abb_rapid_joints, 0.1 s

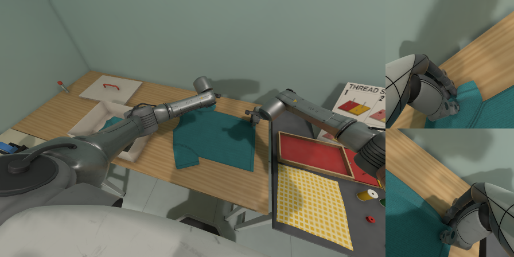R joints 62 38 -69 69 -135 53 -125, 741 -139 17, -2 0 -100, 100 0 -2, 13, tips 16 35 135, 25 64 136, 6 65 135, -11 65 131. L joints 52 22 -52 62 27 -58 49, 813 145 18, -2 0 -100, -100 0 2, 12, tips 16 -36 135, 25 -64 136, 6 -64 135, -11 -65 131. Torso joints 743. Base. Head 18 52. Camera 127 23 654, 58 19 -79, 31 -95 0
T_ROB_R: MoveAbsJ [62.0,37.7,-69.4,69.2,-135.0,53.4,-124.7], vmax, fine, tool0;
T_ROB_R: g_MoveTo 12.6;
T_ROB_R: Set_thumb [16.0,35.4,134.7];
T_ROB_R: Set_index [24.7,63.6,135.9];
T_ROB_R: Set_middle [6.3,64.8,135.2];
T_ROB_R: Set_ring [-11.1,65.3,131.4];
T_ROB_L: MoveAbsJ [51.5,22.3,-51.6,61.7,26.9,-58.1,49.4], vmax, fine, tool0;
T_ROB_L: g_MoveTo 11.7;
T_ROB_L: Set_thumb [16.1,-36.2,134.7];
T_ROB_L: Set_index [25.0,-63.7,135.8];
T_ROB_L: Set_middle [6.3,-64.5,135.4];
T_ROB_L: Set_ring [-11.1,-65.3,131.4];
Set_torso [742.6];
Set_base [0.0,0.0,0.0];
Set_head [17.9,51.9];

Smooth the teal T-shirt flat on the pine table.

T_ROB_R: MoveAbsJ [61.8,37.8,-69.6,69.5,-135.0,53.5,-124.5], vmax, fine, tool0;
T_ROB_R: g_MoveTo 1.8;
T_ROB_R: Set_thumb [17.0,41.6,134.7];
T_ROB_R: Set_index [24.7,56.6,135.9];
T_ROB_R: Set_middle [6.3,59.8,135.3];
T_ROB_R: Set_ring [-11.1,60.3,131.4];
T_ROB_L: MoveAbsJ [51.3,22.3,-51.6,62.0,26.9,-58.4,49.4], vmax, fine, tool0;
T_ROB_L: g_MoveTo 1.5;
T_ROB_L: Set_thumb [17.1,-42.2,134.7];
T_ROB_L: Set_index [25.0,-57.6,135.8];
T_ROB_L: Set_middle [6.3,-59.5,135.4];
T_ROB_L: Set_ring [-11.1,-60.3,131.4];
